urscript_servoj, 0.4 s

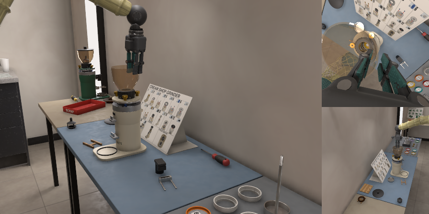R joints 151 0 -36 95 25 -66 138, 687 -501 409, 0 11 -99, -4 -99 -11, 26. Torso joints 606. Base. Camera -242 -1423 594, 74 62 -27, 64 -77 -1
servoj([2.6288, -0.0072, -0.6370, 1.6603, 0.4327, -1.1565, 2.4060])
rq_move(196)
set_torso([0.606])
set_base([0.000, 0.000, 0.0000])

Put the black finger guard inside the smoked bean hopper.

servoj([2.6601, -0.0341, -0.6360, 1.6407, 0.4161, -1.2100, 2.4024])
